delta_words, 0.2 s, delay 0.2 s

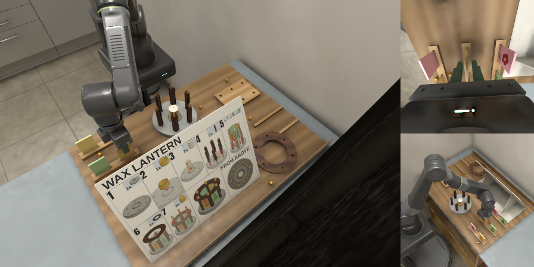R -240 664 399, 0 100 0, 62 0 -79, 22. Base. Camera 760, 1 83 56, 100 -1 0

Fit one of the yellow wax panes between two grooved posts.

R down 4 tipaway 0 close 22
